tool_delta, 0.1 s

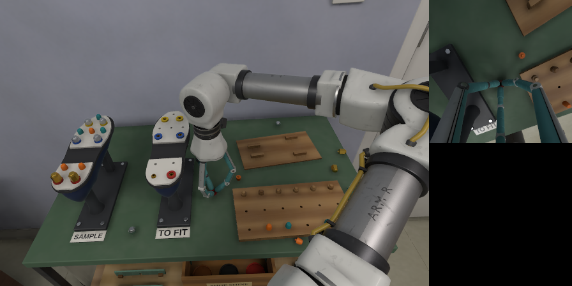R -39 572 444, 0 100 0, 59 0 -81, 7, tips 0 -9 198, 9 5 198, -9 5 199. Base. Camera 590, -4 67 74, 100 6 0

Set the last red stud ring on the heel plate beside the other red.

R495512451500500496493t500510496i487493494m513492494 B500500500
